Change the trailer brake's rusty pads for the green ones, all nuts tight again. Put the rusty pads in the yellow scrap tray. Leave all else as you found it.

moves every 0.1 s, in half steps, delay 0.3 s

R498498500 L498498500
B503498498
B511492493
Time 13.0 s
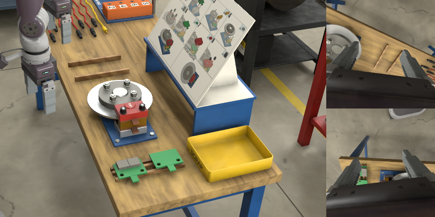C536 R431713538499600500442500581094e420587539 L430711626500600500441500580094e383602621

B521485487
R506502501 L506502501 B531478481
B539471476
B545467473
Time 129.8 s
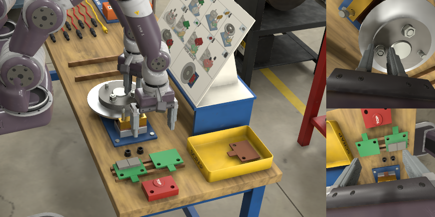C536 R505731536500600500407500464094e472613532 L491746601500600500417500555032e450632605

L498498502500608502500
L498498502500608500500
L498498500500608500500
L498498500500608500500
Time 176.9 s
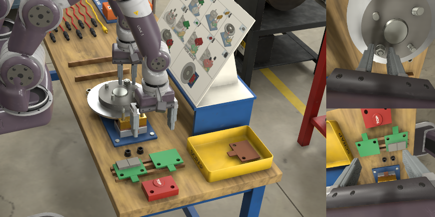C536 R505731536500600500407500464094e471613532 L485746617500600500400500501032e447630614

L498498502500608502500
L496498499500608502500
L498500500500608500500
L498500500500608500500
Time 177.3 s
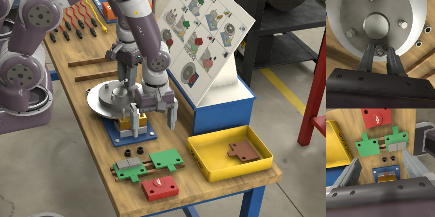C536 R505731536500600500407500464094e471613532 L485746617501600500434500575032e446629614

L498498500500610500500
L498498502500608500500
L498498502500608500500
L498498500500608500500
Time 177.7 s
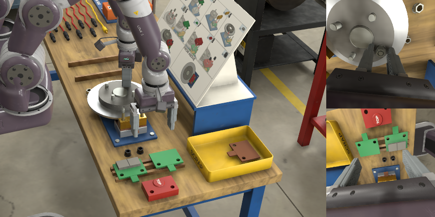C536 R505731536500600500407500464094e471613532 L485746617500600500511500599032e447630614

L498498500500608500500
L498498500500608500500
L498498502500608500500
L498500502500608500500
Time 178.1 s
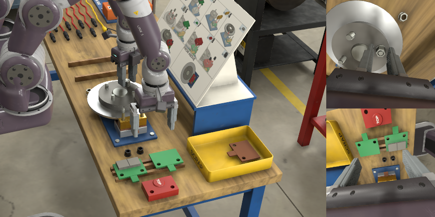C536 R505731536500600500407500464094e471613532 L485746617500600500581500558032e447630614

L498500500500604500500
L498498500500582500500
L498498502500556500469
L498498502500530500500
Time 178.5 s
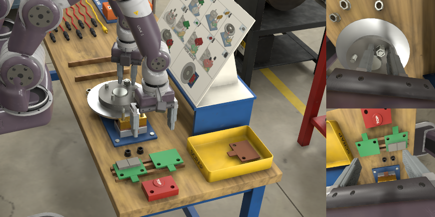C536 R505731536500600500407500464094e471613532 L485746617500600500598500478032e447630614

L496498499500512500500
hold
hold
hold
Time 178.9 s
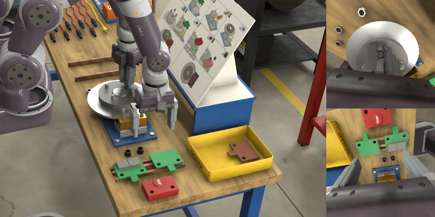C536 R505731536500600500407500464094e471613532 L485746617500600500578500437019e447630614

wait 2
L496498499500454500500
L496498499500410498500
L496498499500396498500
L496498499500394500500
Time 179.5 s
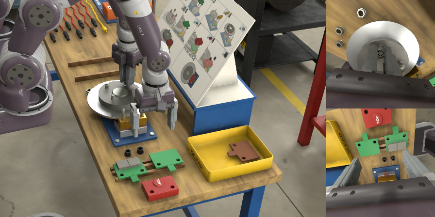C536 R505731536500600500407500464094e471613532 L485746617500600500577500436019e447630614

L496498499498394500500
L496498499498394500500
L496498499500394500500
L496498499500394500500
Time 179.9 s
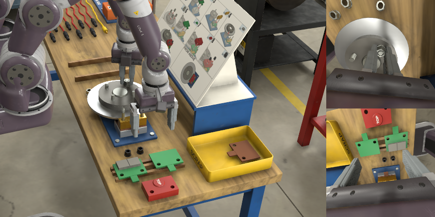C536 R505732536500600500407500464094e471613532 L485746617500600501600500494019e446630614

L496498499500394500500
L496498499500394500500
L496498499500396498500
L496498499500394498500
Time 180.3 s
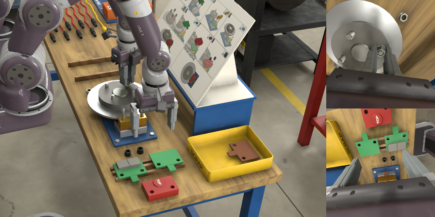C536 R505731536500600500407500464094e471613532 L485746617500600500567500575019e446630614

L496498499500394500500
L496498499500394500500
Re500500500 L496498499500394500500e508496501
L496498499500394500500
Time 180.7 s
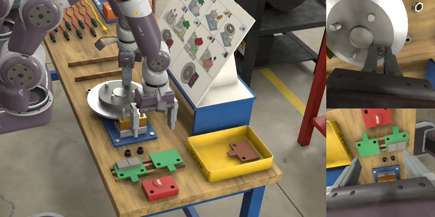C536 R505731536500600500407500464094e471613532 L485746617500600500492500600019e446630614

L496498499500394500500
L496498499500394498500
L496498499500396498500
L496498499500394500500
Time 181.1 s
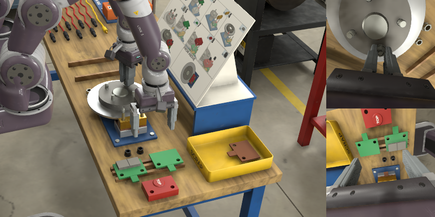C536 R505732536500600500407500464094e471613532 L485746617500600500423500563019e447629614

L496498499500396500500
L496498499500394500500
L496498499500394500500
L496498499500396498500
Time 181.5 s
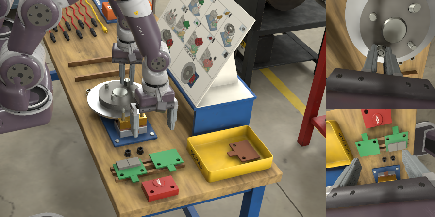C536 R505732536500600500407500464094e471613532 L485745617500600500401500488019e447629614

L496498499500396498500
L496498499500402500513
L496498499500440500500
L496498499500490500500
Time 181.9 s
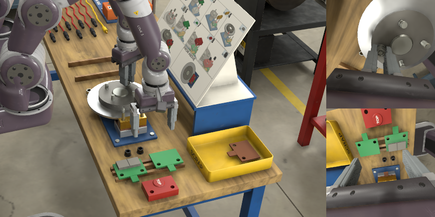C536 R505732536500600500407500464094e471613532 L485745617500600500440500420019e447629614

L500498500500546500500
L500498502500590500500
L498498502500606500500
L498498502500608500500
